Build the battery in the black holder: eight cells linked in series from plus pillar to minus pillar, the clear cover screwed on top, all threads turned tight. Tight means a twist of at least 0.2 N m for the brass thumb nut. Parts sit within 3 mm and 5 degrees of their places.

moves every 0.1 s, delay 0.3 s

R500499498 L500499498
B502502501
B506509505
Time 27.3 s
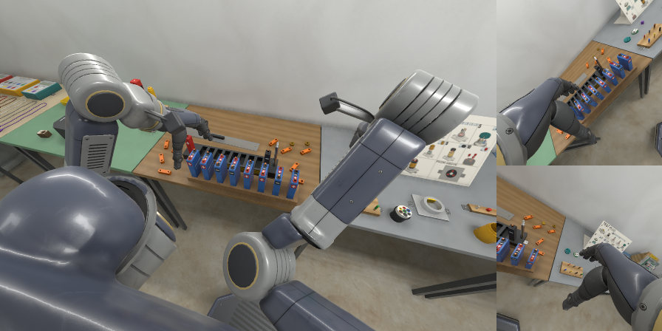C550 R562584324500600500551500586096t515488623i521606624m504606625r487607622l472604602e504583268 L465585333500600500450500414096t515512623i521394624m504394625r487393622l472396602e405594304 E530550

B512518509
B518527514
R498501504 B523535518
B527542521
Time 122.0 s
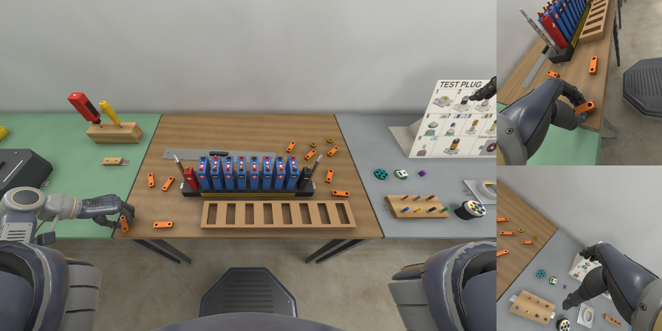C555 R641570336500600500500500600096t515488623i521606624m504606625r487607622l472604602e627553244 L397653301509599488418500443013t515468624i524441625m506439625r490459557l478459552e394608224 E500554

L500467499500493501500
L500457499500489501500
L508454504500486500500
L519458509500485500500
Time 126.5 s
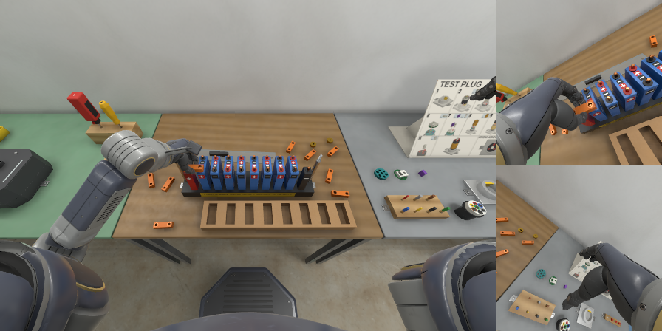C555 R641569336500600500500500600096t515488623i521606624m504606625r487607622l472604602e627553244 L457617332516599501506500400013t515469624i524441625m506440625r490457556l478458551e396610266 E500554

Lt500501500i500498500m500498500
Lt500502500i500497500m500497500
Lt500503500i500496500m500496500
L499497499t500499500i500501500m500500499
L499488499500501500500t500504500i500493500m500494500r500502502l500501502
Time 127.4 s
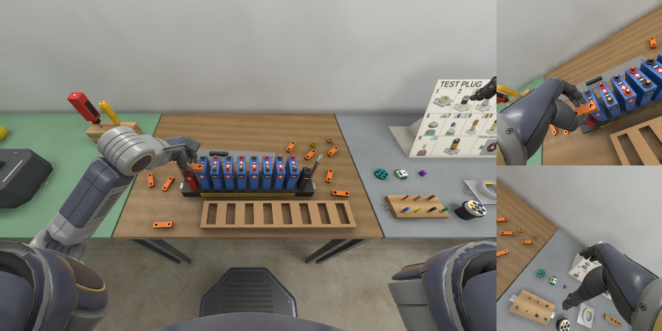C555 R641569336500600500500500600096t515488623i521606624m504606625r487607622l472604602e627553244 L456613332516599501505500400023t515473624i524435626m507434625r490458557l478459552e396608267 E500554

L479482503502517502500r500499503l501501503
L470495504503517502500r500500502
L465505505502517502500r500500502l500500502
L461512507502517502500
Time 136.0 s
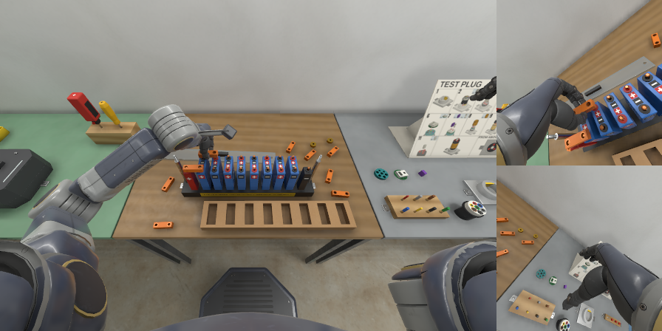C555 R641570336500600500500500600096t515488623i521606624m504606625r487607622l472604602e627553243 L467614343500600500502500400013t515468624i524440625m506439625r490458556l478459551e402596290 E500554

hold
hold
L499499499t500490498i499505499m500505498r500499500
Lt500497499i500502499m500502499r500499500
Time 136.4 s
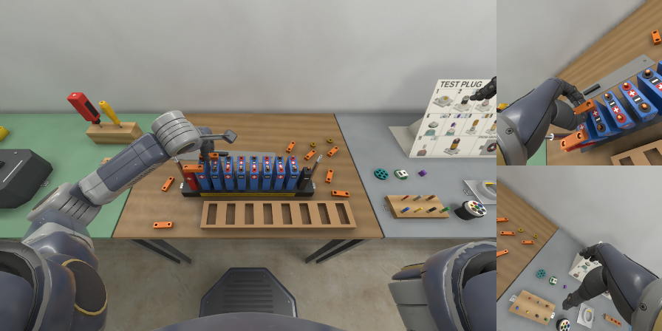C555 R641570336500600500500500600096t515488623i521606624m504606625r487607622l472604602e627553243 L467617343500600501502501400013t515468624i524440625m506440625r490458556l478459551e401597288 E500554

L499499499t500501500i500499500m500499500r500501500
Lt500502500i500498500m500498500r500501500
Lt500503500i500496500m500496500
L499497499t500499500i500500499m499500500
L499486499t500504500i500494500m500495500r500500501l500500501
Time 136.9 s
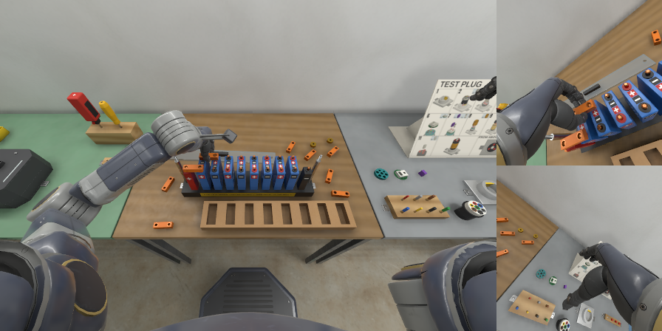C555 R641570336500600500500500600096t515488623i521606624m504606625r487607622l472604602e627553243 L467617343500600500502500400016t515470624i524439625m507439625r490457556l478459551e401597288 E500554

L497475497i500494500m500494500r500500503l500501501
L490473488500499500500r500501503l500501504
L481477477t501502500r500501507l501503505
L471490468r500500504l501501506e479502475
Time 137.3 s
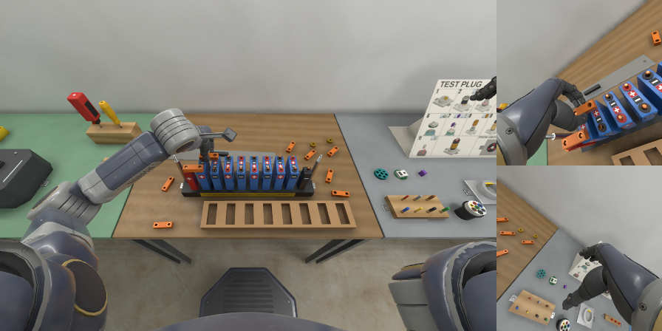C555 R641569336500600500500500600096t515488623i521606624m504606625r487607622l472604602e627553243 L467614343500600500502500400020t515471624i524437625m506436625r490458556l478459551e401596290 E500554

L466503462r500500503e475511460
L464511459t500501500r500500502l500499503e478518448
L465513460r500500502l500500502e482520439
L466514461499500500500r500500502
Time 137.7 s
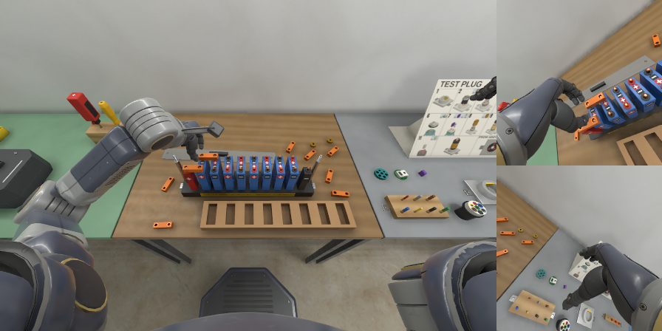C555 R641570336500600500500500600096t515488623i521606624m504606625r487607622l472604602e626553243 L460606335500600501503501400029t515475624i524431625m506430625r490459562l478461556e396594286 E500554

L467515461r500500502
L470516465499499500500e512524424
L474517470r500501501
L478515478501500501500e511498436
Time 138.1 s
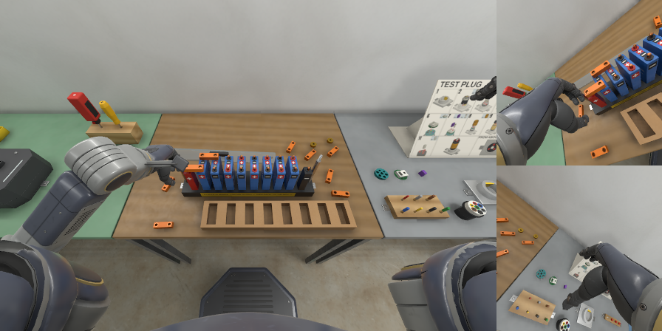C555 R641569336500600500500500600096t515488623i521606624m504606625r487607622l472604602e627553243 L445611318500600501503500400030t515476624i524431625m506430625r490459565l478461559e388603259 E500554

L486511488e479460454
L492510492e459426471
L494510493499499500500e458411484
L494510493e468409494
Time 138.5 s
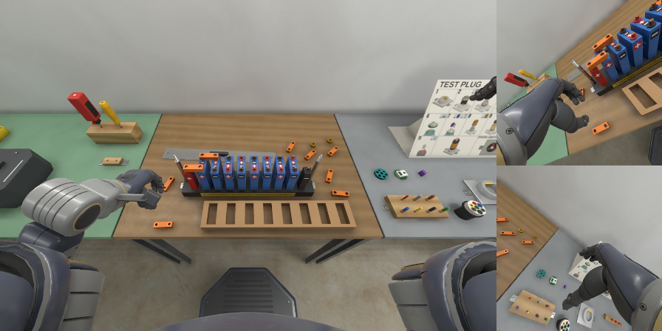C555 R641569336500600500500500600096t515488623i521606624m504606625r487607622l472604602e627553244 L434618305500600501503501400030t515476624i524431625m506430625r490460566l478461559e394609227 E500554

L495510493500499499500e483430498
L495509493e495459495
L495508494e499474495
L494509494e500477497
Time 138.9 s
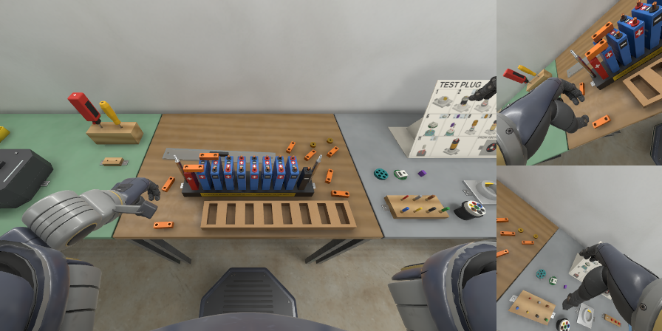C555 R641570336500600500500500600096t515488623i521606624m504606625r487607622l472604602e627553244 L432623302499600500504500400030t515476624i524431625m506430625r490460566l478461559e378574219 E500554

L495516494e498484501
Re500499500 L496532497e497502509
Re500498501 L499542498e496515514
L500539498e496516516
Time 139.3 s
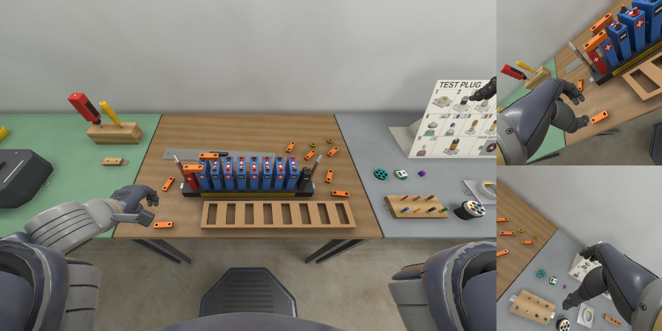C555 R641570336500600500500500600096t515488623i521606624m504606625r487607622l472604602e627554244 L430627300500600500505500400030t515476624i524431625m506430625r490460566l478461559e376560218 E500554

L500526499500500500500e497511514
L499512499e498504507
hold
hold
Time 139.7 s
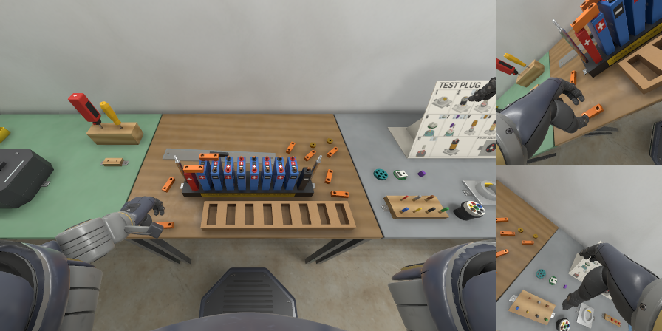C555 R641570336500600500500500600096t515488623i521606624m504606625r487607622l472604602e627554244 L429643299500600500505500400030t515476624i524431625m506430625r490460566l478461559e375563223 E500554

hold
hold
hold
hold
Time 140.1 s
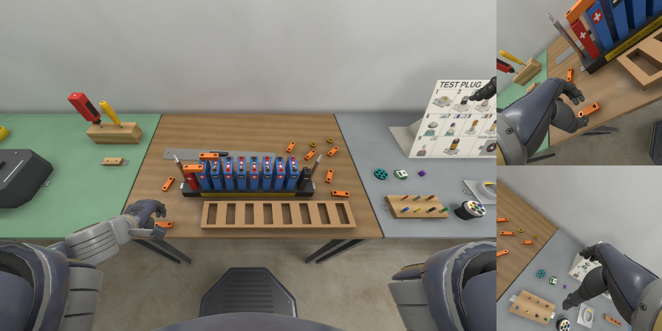C555 R641570336500600500500500600096t515488623i521606624m504606625r487607622l472604602e627554244 L429645299500600500505500400030t515476624i524431625m506430625r490460566l478461559e374564225 E500554

L499499500
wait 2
L500510499e499505505
L500518499500499499500e499509509
L500519499e500512505
